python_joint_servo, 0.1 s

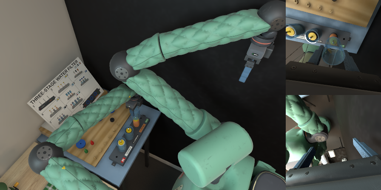R joints 124 -12 23 125 14 110 27, 102 -365 1523, 0 0 -100, 0 -100 0, 110. L joints 106 4 -94 106 -76 83 -76, 549 -255 1076, 0 0 -100, 6 -100 0, 55. Torso joints 650. Base. Camera 133 316 2059, 34 -54 -77, -86 -51 -2
right.servo_j([2.166, -0.201, 0.398, 2.185, 0.237, 1.926, 0.471])
right.gripper.move(0.110)
left.servo_j([1.842, 0.067, -1.647, 1.844, -1.331, 1.443, -1.333])
left.gripper.move(0.055)
torso.move(0.650)
base.move(0.000, 0.000, 0.000)

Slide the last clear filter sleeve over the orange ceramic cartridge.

right.servo_j([2.166, -0.201, 0.398, 2.186, 0.237, 1.925, 0.471])
left.servo_j([1.833, 0.066, -1.658, 1.847, -1.343, 1.433, -1.330])
left.gripper.move(0.052)
